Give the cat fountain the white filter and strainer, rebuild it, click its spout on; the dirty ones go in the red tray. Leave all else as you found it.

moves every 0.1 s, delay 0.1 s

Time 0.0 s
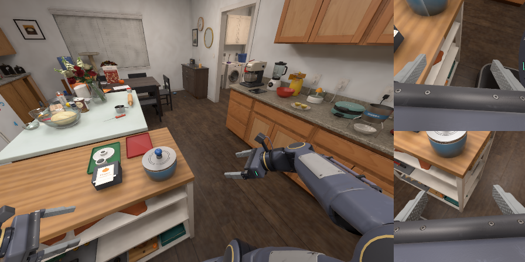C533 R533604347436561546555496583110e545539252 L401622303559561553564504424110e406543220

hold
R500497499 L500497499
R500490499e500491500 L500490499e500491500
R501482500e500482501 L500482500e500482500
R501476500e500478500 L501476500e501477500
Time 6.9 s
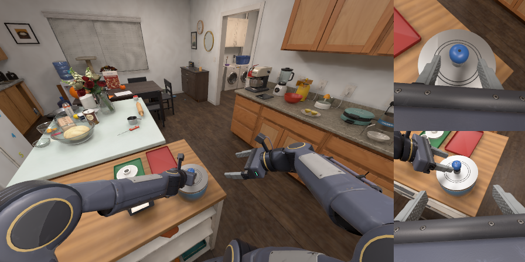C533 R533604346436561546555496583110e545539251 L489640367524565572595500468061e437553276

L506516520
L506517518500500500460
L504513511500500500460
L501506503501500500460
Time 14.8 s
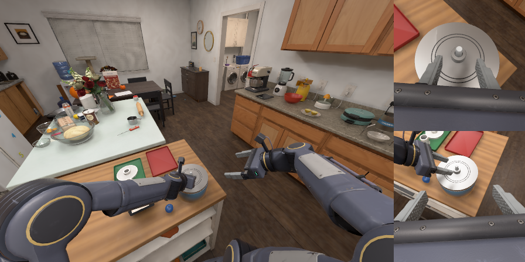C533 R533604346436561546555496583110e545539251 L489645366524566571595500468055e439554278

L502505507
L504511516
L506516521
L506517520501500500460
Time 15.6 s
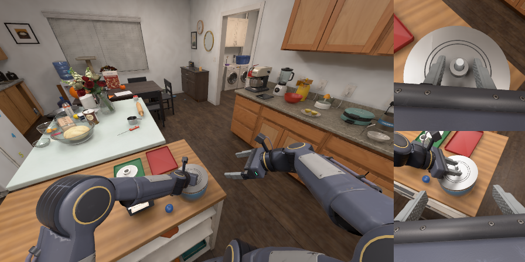C533 R533604346436561546555496583110e545539251 L491654375524566571595500468032e442563287

L500499499
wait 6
L499499498
hold
hold
hold
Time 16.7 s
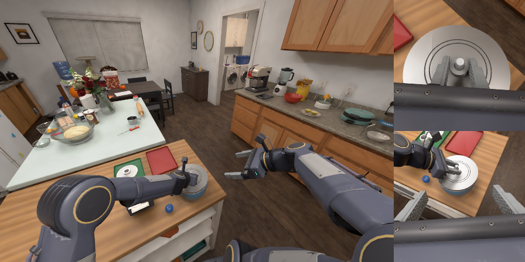C533 R533604346435561546555496583110e545539251 L491654375524566571595500469031e442563287

Re505502498
Re513505494 L500499498
Re519507491
Re522509490
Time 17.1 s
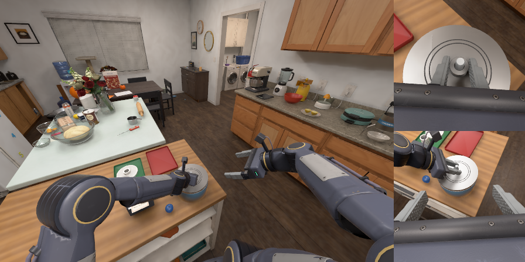C533 R533604346435561546555496583110e547540250 L491654375524566571595500468031e442562287

Re522509491
Re522510492
Re523511492
Re524512493
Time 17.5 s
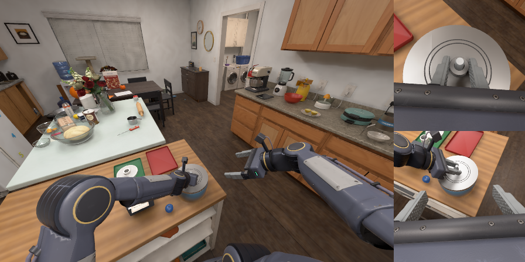C533 R533604346435561546555496583110e557544246 L491654375524566571595500468031e442562287

Re524513494
Re524514495
Re524515496
Re524516497
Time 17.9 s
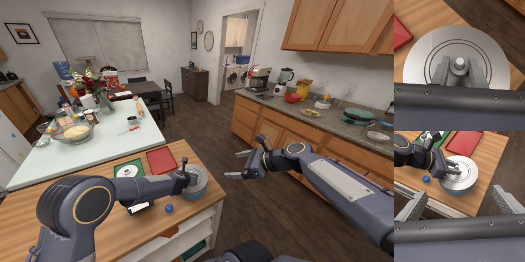C533 R533604346435561546555496583110e567550243 L491654375524566571595500468031e442562287

Re524517498
Re525518499
Re524519500
Re524520501
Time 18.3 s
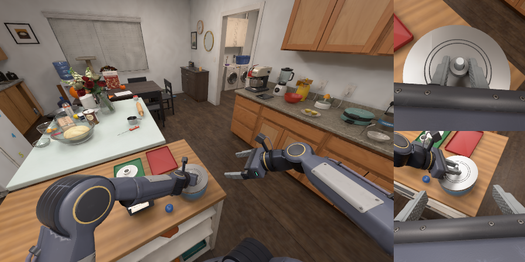C533 R533604346435561546555496583110e580559242 L491654375524566571595500468031e442562287

Re523520503
Re523521504
Re523522505
Re523523507
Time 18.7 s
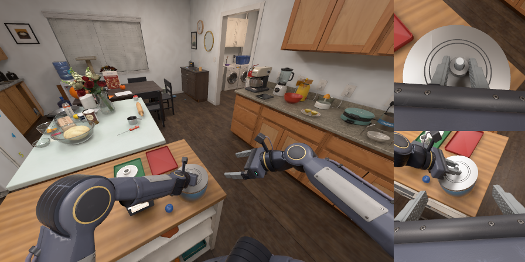C533 R533604346435561546555496583110e588566243 L491654375524566571595500468031e442562287

Re522524508
Re521525510
R498500499500500500460e518523510 L499497499
R492507502500503500460e508510507 L499487499
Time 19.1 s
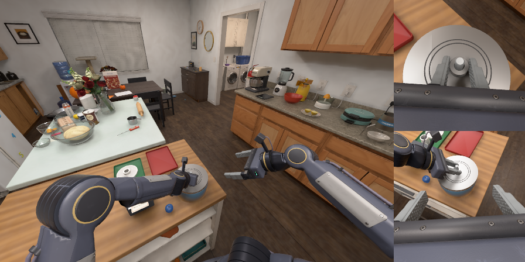C533 R533604346435561546555496583110e597576246 L491654375524566571595500468031e441562287

R486515505500506500460e498494504 L499474498
R480522507499509500500e490481505 L499462498501500500500e500482482
R476527509499510500467e485473509 L498457498e478488487
R472531512499512500500e478465516 L489463494500498500500e474489486
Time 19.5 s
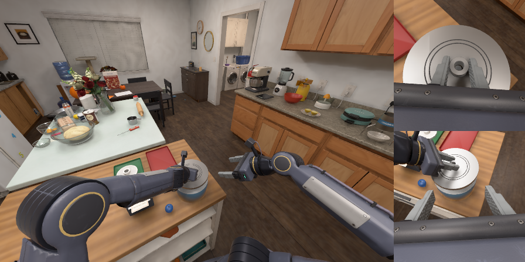C533 R526612350440562551563497578077e597575249 L491642375524566571595500469031e443557282

R471533513499513500500e471457525 L477475487500495500500e483486481
R469536513500514500500e458449536 L466485480500492500500e490482475
R469535513500514500500 L456494475500490500500e495481471
R470534512500513501500 L452499473500489500500
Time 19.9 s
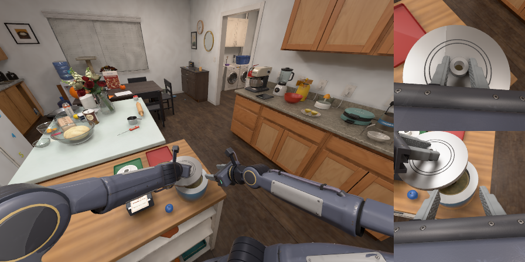C533 R512628357452562562578498562066e578551265 L477632368516566573598500479031e435548270

R470534512499513501500 L453500473500489500500
R471533512499513501500 L454500474500489500500
R472536512499514500500 L452500473500489500500
R474534511499513500500 L450500472500488500500
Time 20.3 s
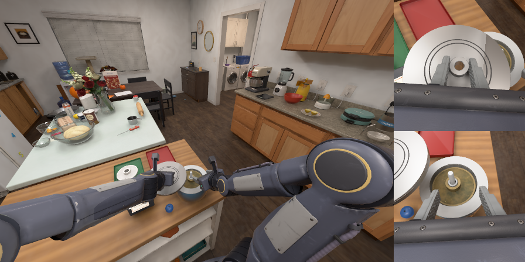C533 R502641362462563568588500548066e557540284 L460632359506566575600500493031e432544261

R479526508499510500500 L451499472500488500500
R486516505500506500500 L451499471500488500500
R493507501 L450499470500488501500
L451500471500488501500
